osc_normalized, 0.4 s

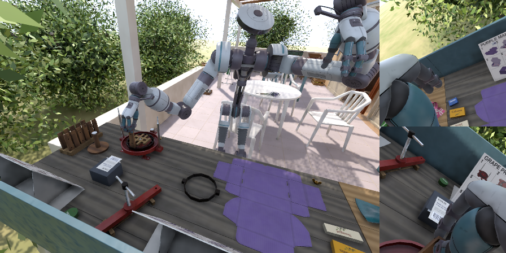R 576 -699 200, 7 -3 -100, 97 -25 7, 3, tips 22 47 153, 30 70 154, 6 70 154. L 693 202 635, 0 0 -100, -100 0 0, 119, tips 21 14 152, 30 -130 154, 6 -130 154. Base. Camera 1426 -255 743, -86 -9 -49, -13 99 4

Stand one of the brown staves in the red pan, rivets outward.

[0.001, 0.002, -0.071, 0.000, 0.000, 0.000, 1.00, 0.000, 0.000, 0.000, 0.000, 0.000, 0.000, 0.000, 0.000, 0.000, 0.000, 0.000, 0.000, 0.000, 0.000, 0.000, -1.00, 0.000, 0.000, 0.000, 0.000, 0.000, 0.000, 0.000, 0.000, 0.000, 0.000, 0.000, 0.000]
